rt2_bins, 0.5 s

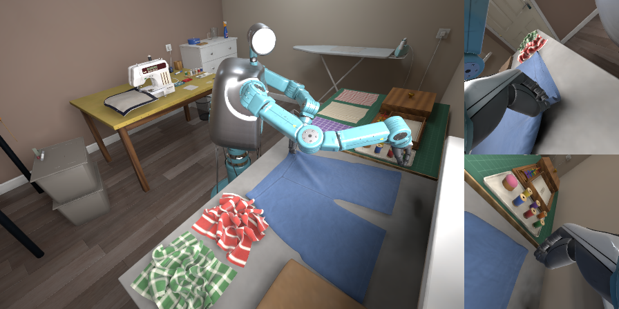R 682 -439 865, 20 -19 -96, 75 66 3, 0, tips 14 50 121, 21 54 126, 4 48 122. L 292 -262 825, -4 -6 -100, 54 84 -7, 0, tips 16 -42 123, 21 -55 125, 5 -51 124. Base. Camera 60 -1163 1461, -7 81 -58, 100 3 -7

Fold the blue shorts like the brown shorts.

0 126 126 136 128 127 128 255 129 136 121 128 122 124 128 124 126 128 128 131 128 129 128 255 128 127 128 128 129 128 128 128 128 128 128 128
